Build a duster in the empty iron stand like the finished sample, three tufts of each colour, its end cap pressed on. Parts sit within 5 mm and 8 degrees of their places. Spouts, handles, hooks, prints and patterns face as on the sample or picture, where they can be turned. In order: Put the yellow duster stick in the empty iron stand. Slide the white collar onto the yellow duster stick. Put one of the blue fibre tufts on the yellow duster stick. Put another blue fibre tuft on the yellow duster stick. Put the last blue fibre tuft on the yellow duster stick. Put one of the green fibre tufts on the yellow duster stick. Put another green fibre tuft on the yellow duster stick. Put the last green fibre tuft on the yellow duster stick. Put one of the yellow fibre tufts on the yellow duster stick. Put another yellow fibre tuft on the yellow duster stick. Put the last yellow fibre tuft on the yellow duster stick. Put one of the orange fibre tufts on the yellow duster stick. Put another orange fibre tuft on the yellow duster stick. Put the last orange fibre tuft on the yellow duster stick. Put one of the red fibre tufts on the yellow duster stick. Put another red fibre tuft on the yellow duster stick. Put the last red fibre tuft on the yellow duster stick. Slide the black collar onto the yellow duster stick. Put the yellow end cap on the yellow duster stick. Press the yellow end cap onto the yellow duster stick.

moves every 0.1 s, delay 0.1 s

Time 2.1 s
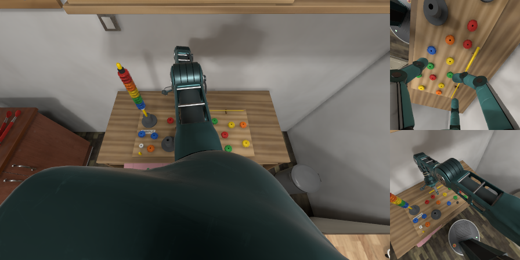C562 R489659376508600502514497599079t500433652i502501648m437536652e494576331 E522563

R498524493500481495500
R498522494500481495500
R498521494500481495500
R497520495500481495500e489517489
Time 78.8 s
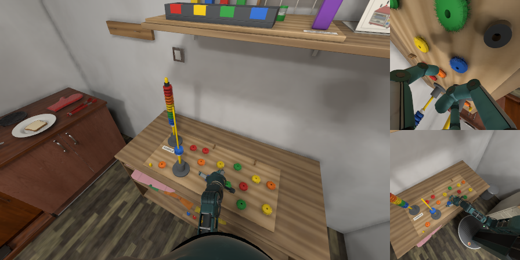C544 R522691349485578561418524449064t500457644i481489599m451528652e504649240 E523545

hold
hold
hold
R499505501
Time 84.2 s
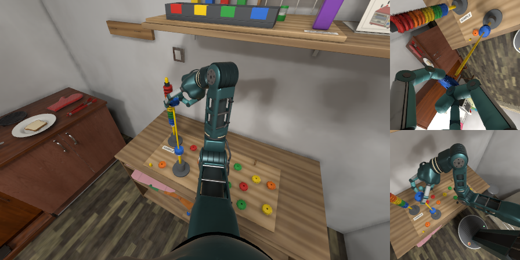C544 R484580370440578519501525403048t500470641i481489599m461523653e515601319 E523545

hold
R499504500
R498508500
R498510500
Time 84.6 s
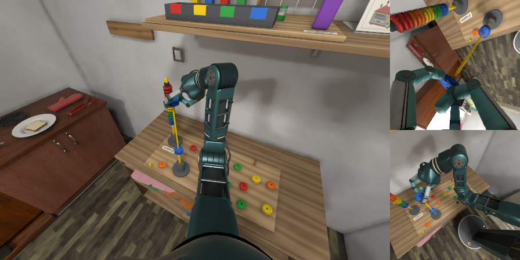C544 R483580370440578519501525403048t500470641i481489599m461523653e515601319 E523545

R499509500
R500509500
R501508500
R501508500
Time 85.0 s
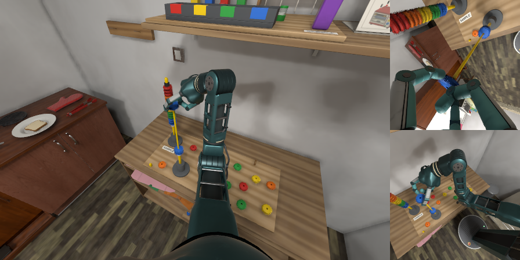C544 R483584370440578519501525403048t500470641i481489599m461523653e514605317 E523545

R500507500
hold
hold
hold
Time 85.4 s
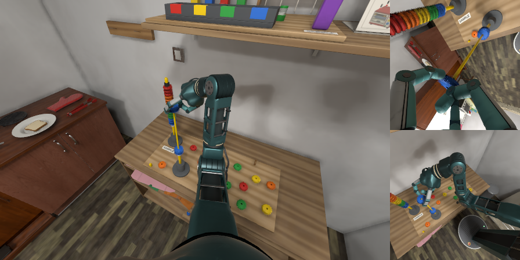C544 R483587370440578519501525403048t500470641i481489599m461523653e514607316 E523545

R500509499499503500500
R501520498499507500500
R500533497500511501500
R499543497500514501500
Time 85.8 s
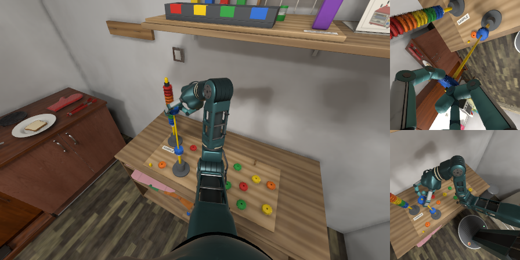C544 R483591370441578521497524403048t500470641i481489599m461523653e513610314 E523545

R499551497499516500500
R499555497499517500500
R499556496500518500500
R498556496500518500500
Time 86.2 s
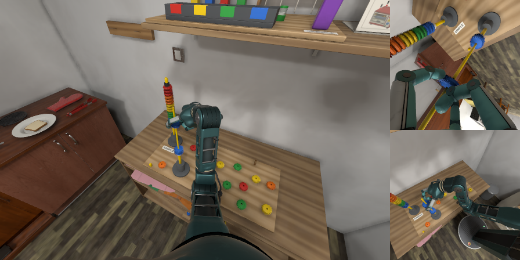C544 R483611369447578534475523406048t500470641i481489599m461523653e508627300 E523545

R498556497500518501500
R498556497500518501500
R498551497500517500500
R498543497500514500500
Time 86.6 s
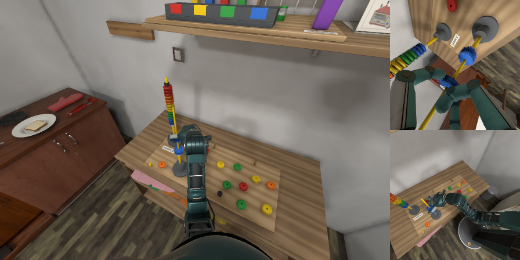C544 R482634368456577546451523416048t500470641i481489599m461523653e503641280 E523545

R499530499500510500500
R500519499499507500500
R500509500
R500503500500501500500
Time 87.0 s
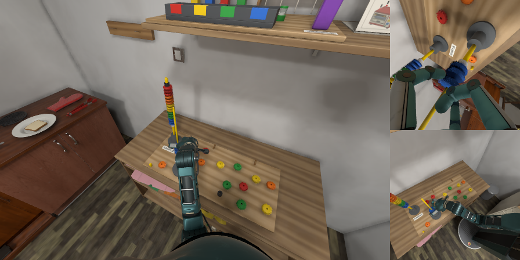C544 R482648368464577552438522424048t500470641i481489599m461523653e501645270 E523545

hold
hold
Rt500490502m492505500
Rt500486505
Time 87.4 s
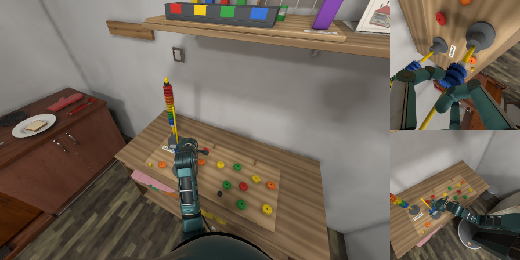C544 R482649368464577553438522425048t500470641i481489599m461523653e501645270 E523545

Rt500486505m491505501
Rt500489503m493504499
Rt500495501m497502499
Rt500499500m499500499
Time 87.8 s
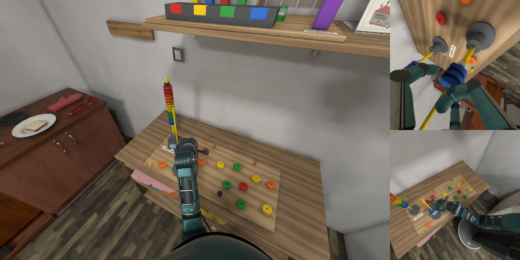C544 R482649368464577553438522425065t500455646i481489599m452528654e501645270 E523545

Rt500502499
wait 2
R503501492t500501499
R507502483
R515505473500502500500t500501499
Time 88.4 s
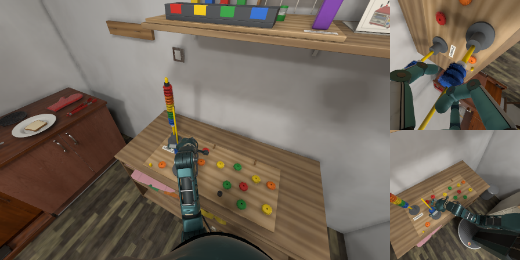C544 R483649367464577552438522425066t500455646i481489599m451528653e501645269 E523545

R522509469501503500500t500501499
R532517477501506500500t500501499
R541524489501509500500
R545527500501512500500
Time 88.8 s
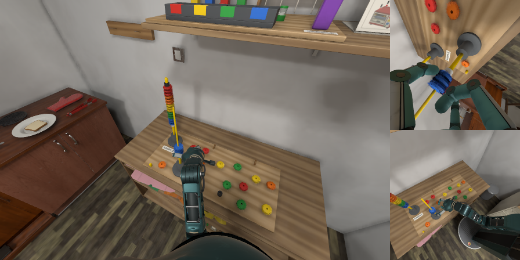C544 R491653356467577555434523428065t500456644i481489599m451528653e504648256 E523545

R546527506501512499500
R547526509502512499500
R547525508502512499500
R547524507501512499500
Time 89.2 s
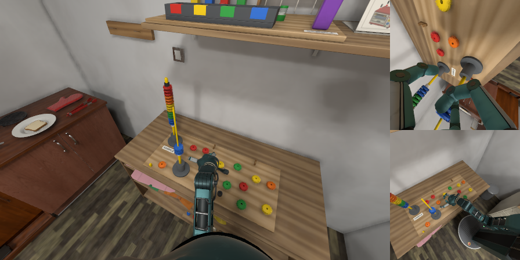C544 R511664357477576561423524440064t500457644i481489599m451528653e506649250 E523545

R547523508500513498500
R547523508500513499500
R547523509499513499500
R548522510499513499500
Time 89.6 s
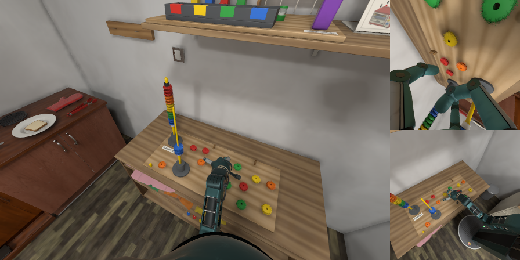C544 R531674361488575565414525455064t500457644i481489599m451528653e507649253 E523545

R548521510499513499500
R548521510499514500500
R547520511498514500500
R543519511498512500500
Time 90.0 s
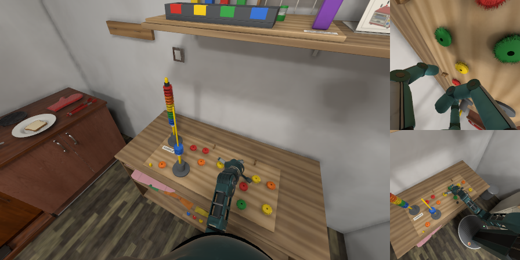C544 R552683365501576564407525471064t500457644i481489599m451528653e512647261 E523545

R537519509499510499500
R524518506499507499500
R512515503499504500500
R504509500500502500500
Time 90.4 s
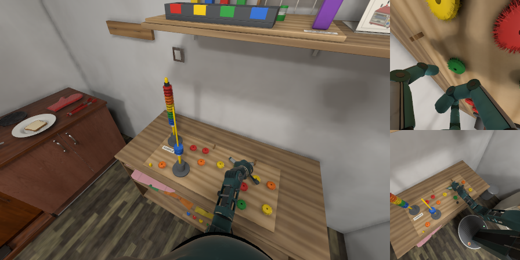C544 R567692368510578562404524484064t500457644i481489599m451528653e517644270 E523545

hold
hold
hold
R499509501
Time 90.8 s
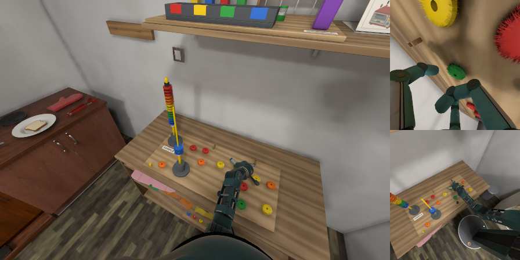C544 R568694369511578562404524486064t500457644i481489599m451528653e518644271 E523545

R499518501
R499521501
R500518500
R500511500
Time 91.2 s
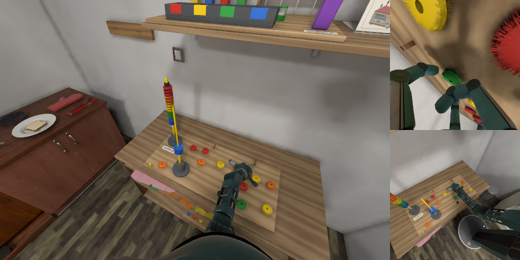C544 R568700369511578562404524486064t500457644i481489599m451528653e519643272 E523545

R500504500
hold
hold
Rt500507499m509495500
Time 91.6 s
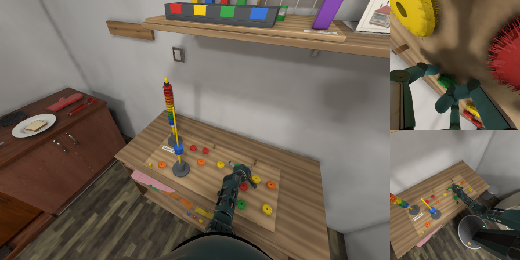C544 R568703369511578562404524486064t500457644i481489599m451528653e519643273 E523545

Rt500511499
Rt500511499m508495500
Rt500508498m507496500
Rt500506498m507496500
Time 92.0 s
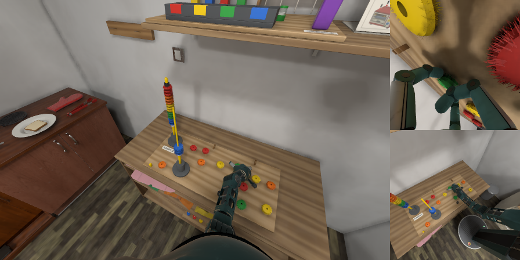C544 R568703369511578562404525486051t500467643i481489599m459523653e519643273 E523545

Rt500505498m507496500
Rt500505498m507496499
Rm507496499
Rt500505498
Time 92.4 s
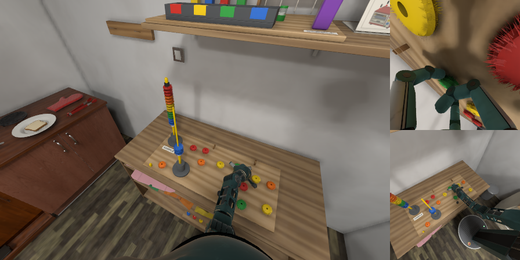C544 R568703369511578562404524486047t500470642i481489599m461522653e519643273 E523545

hold
hold
R499492500
R497482499499498499500
R490469498499495498500
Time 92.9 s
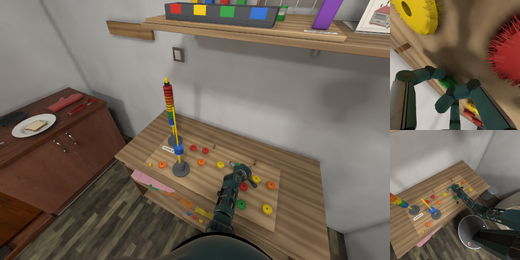C544 R568700369511578562404524486047t500470642i481489599m461522653e519643273 E523545

R482461497498492498500
R475456497499489498500
R471455498499487499500
R469455499500485499500
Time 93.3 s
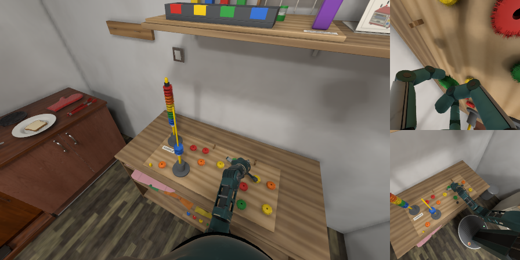C544 R560684368505579562407527474047t500470642i481489599m461522653e515645267 E523545

R468455501500484499500
R468456501501483499500
R469455502502483500500
R469455502502483500500
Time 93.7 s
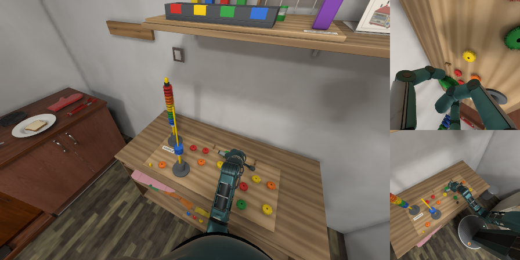C544 R546665368493578562416529454047t500470642i481489599m461522653e513646265 E523545

R469455503503483500500
R470455505503484501500
R471454506503484502500
R471453505502484502500
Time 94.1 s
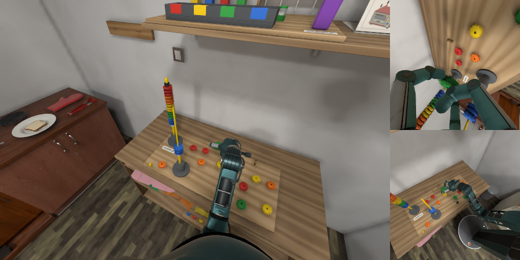C544 R532646369478576561429531436047t500470642i481489599m461522653e514645269 E523545

R472453505502484502500
R473453504502484502500
R474452503502484501500
R474451502501485501500
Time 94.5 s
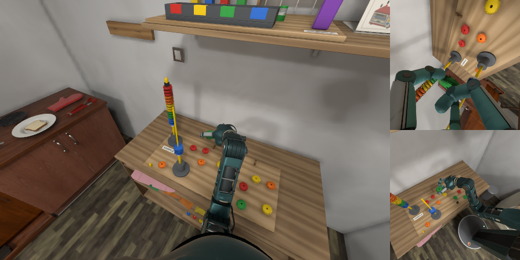C544 R520626371463573557445532423047t500470642i481489599m461522653e518639281 E523545

R475450500500485501500
R476451498499485501500
R477450497498485500500
R477450495497485500500
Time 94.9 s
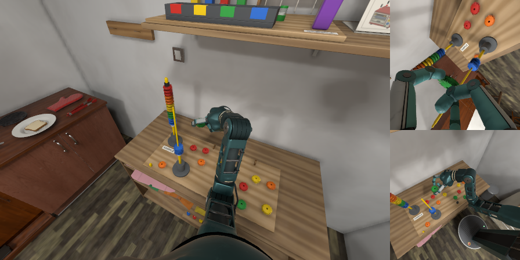C544 R509606370451573547463531413047t500470642i481489599m461522653e522629296 E523545

R476450494497486499500
R473452495496485498500
R468456496496484498500
R464467500497485498500
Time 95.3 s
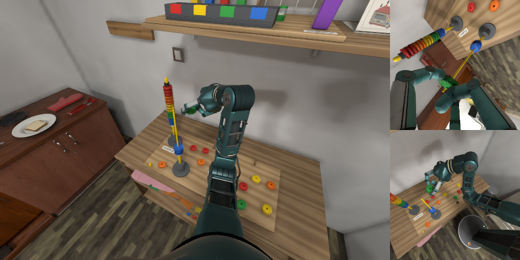C544 R498585368444576532483527405047t500470642i481489599m461522653e523611311 E523545

R463480505498487499500
R470494507499490500500
R481503507499494501500
R492505504
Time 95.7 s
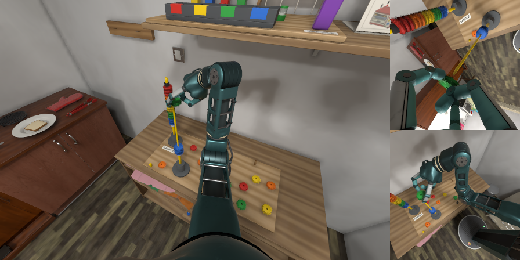C544 R485579369441578520500525403047t500470642i481489599m461522653e517600319 E523545

R498503501
hold
hold
R499503500
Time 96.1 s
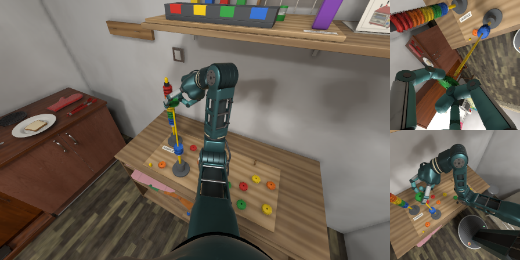C544 R483580370440578519501524403047t500470642i481489599m461522653e515601319 E523545

R498507500
R498510500
R500510500
R500509501
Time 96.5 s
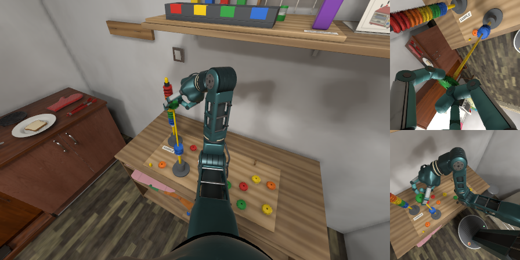C544 R483583370440578519501524403047t500470642i481489599m461522653e515603318 E523545

R500508501
R500508500
R500507499
hold
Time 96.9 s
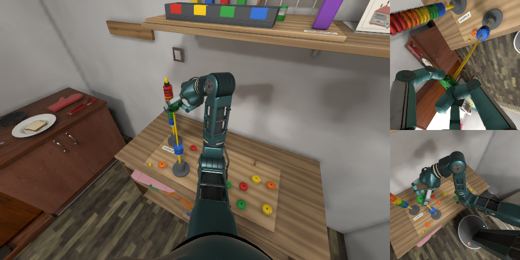C544 R483586370440578519501524403047t500471641i481489599m461522653e514606316 E523545

hold
hold
R501508500500503500500
R501518499500506500500
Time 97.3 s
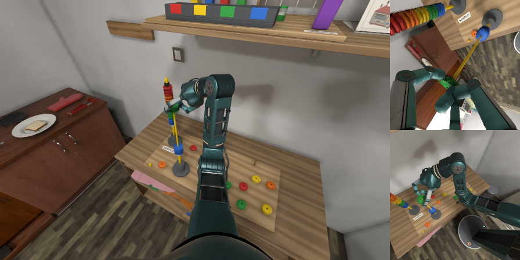C544 R483587370440578519501524403047t500471641i481489599m461522653e514607316 E523545

R500531498500510500500
R499540498500513500500
R499547497500515499500
R499551497499516499500
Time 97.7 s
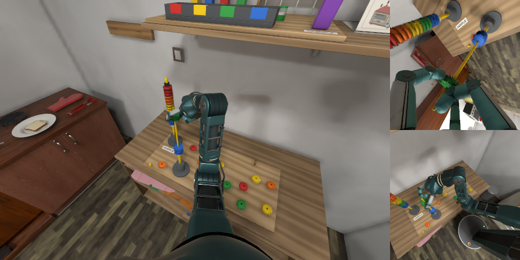C544 R483601370444578528485524404047t500471641i481489599m461522653e511617309 E523545

R499553497499517500500
R499554497500518500500
R498553497500518500500
R498552497500517500500
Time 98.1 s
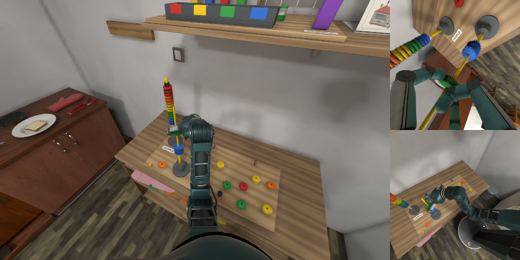C544 R483623369452578541462524411047t500471641i481489599m461522653e505633292 E523545

R498546497500515500500
R499538497500513500500
R499528499500509500500
R499518499500506500500
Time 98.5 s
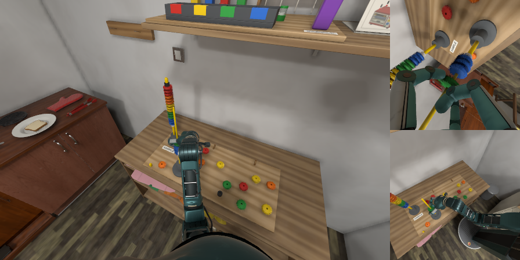C544 R483641368462578549444523420047t500471641i481489599m461522653e501642277 E523545

R500508500
R500503500
hold
hold
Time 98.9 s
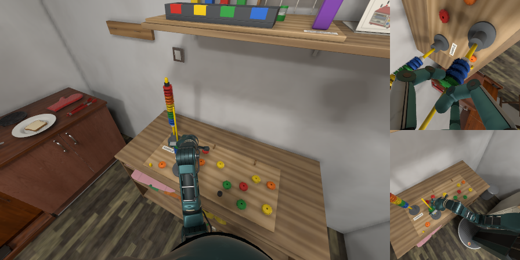C544 R482644368463578551442523422047t500471641i481489599m461522653e501644273 E523545

Rt500486505m491505501
hold
Rt500486505
Rt500490502m495503499
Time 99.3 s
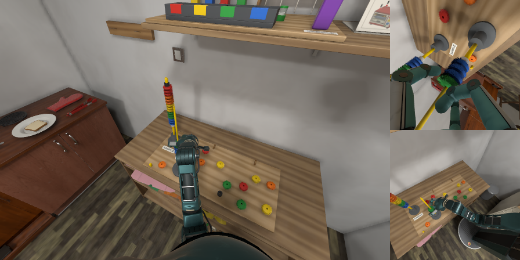C544 R482644368463578551442523422060t500459646i481489599m455526654e501644273 E523545

Rt500496500m497502498
Rt500499499m499501498
hold
Rt500501499
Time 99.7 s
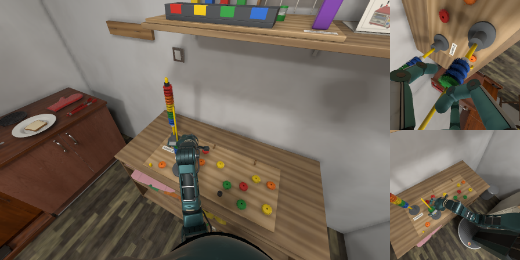C544 R482644368463578551442523422066t500453646i481489599m452528652e501644273 E523545

Rt500501499
Rt500501499
Rt500501499
Rt500501499
R501500498t500502499
R503501492500501500500
R507503483499502500500
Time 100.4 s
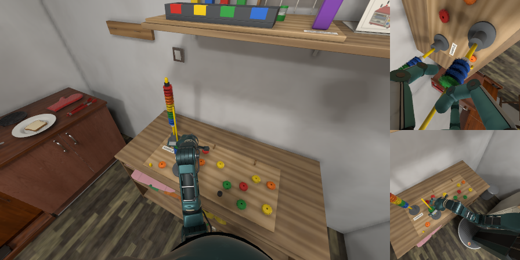C544 R482644368463578551442523422064t500456644i481489599m452528652e501644273 E523545

R513507473499506500500
R517512466500510500500
R519516467500515500500
R521519473500518500500
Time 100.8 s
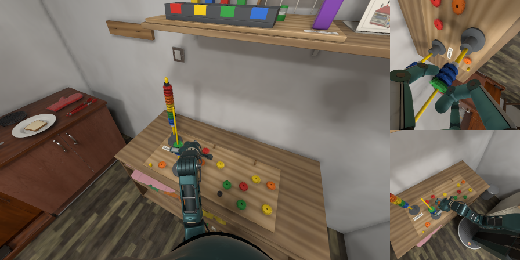C544 R487647358468578553435523427064t500457644i481489599m452528652e502647263 E523545

R522520480500519500500
R523520483500519499500
R526520484500519499500
R529521484500519499500
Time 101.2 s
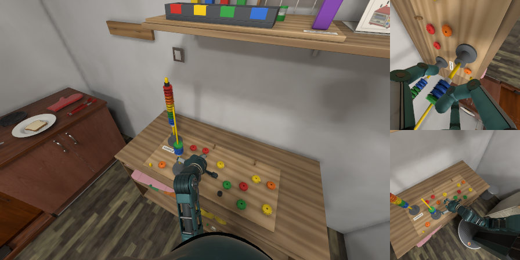C544 R497655348483578560418523447064t500457644i481489599m452528652e504649249 E523545

R531521483500519500500
R532521482500519500500
R533522482500519500500
R534521482500519499500
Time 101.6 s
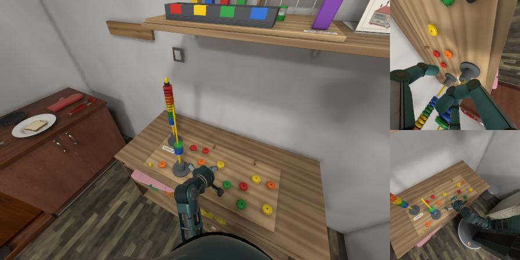C544 R510664341500578563407523471064t500457644i481489599m452528652e505649241 E523545

R534520482499520499500
R533520482499520500500
R533519483499519500500
R532518483499519500500
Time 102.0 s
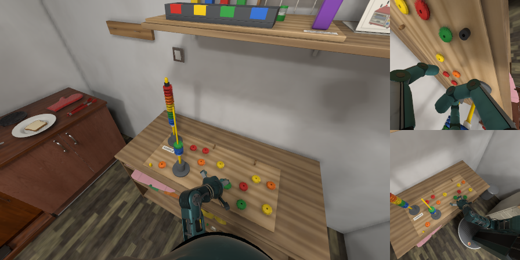C544 R525672334518578560403523498064t500457644i481489599m452528652e506649236 E523545

R531516483499519500500
R531516484500519500500
R530515484500519500500
R529515484499519499500
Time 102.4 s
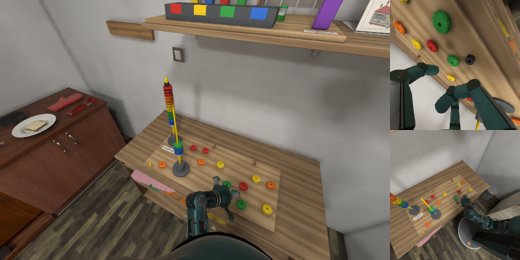C544 R539680326533578553406523525064t500457644i481489599m452528652e505649235 E523545

R528515485499520499500
R528515485500519499500
R525515486500518499500
R522517486499516499500
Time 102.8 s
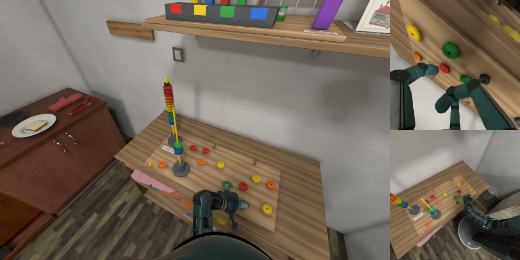C544 R551686319547578542416524549064t500457644i481489599m452528652e505649238 E523545

R515517491499511499500
R509516494500506500500
R504509497500503500500
R501503499
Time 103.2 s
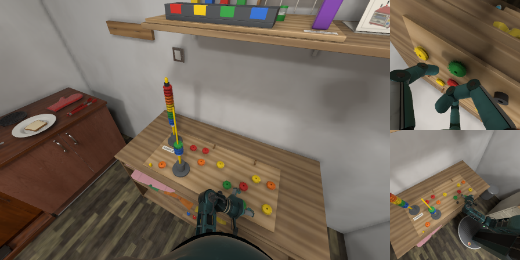C544 R558693315554578533426525563064t500457644i481489599m452528652e505649241 E523545

hold
hold
R499505501
R499511500
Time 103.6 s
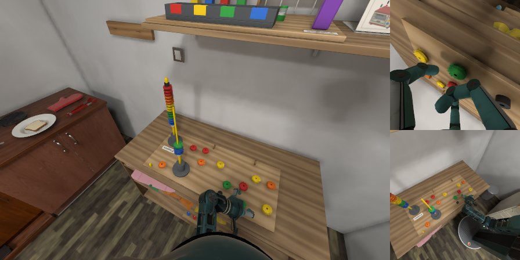C544 R558694314554578532427525564064t500457644i481489599m452528652e505650242 E523545

R499515500
R499516500
R499515500
R499512500
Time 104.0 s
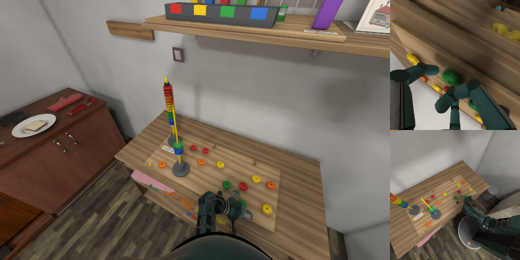C544 R558700314554578532427525563064t500457644i481489599m452528652e505650242 E523545

R500506500
R500502500
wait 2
Rt500511499m508496500
hold
